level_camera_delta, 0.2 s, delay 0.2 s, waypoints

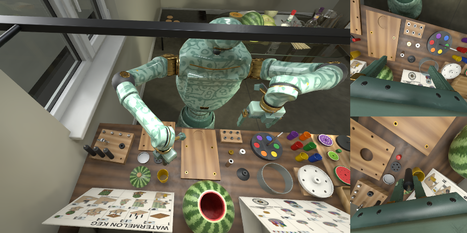R -40 693 247, -1 100 1, 67 1 -74, 25. L 335 550 340, 0 100 0, 100 0 -5, 110. Base. Camera 877, 1 83 56, 100 -1 0

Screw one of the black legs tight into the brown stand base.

R590510480499475500489 L500500500500500500500 B500500500
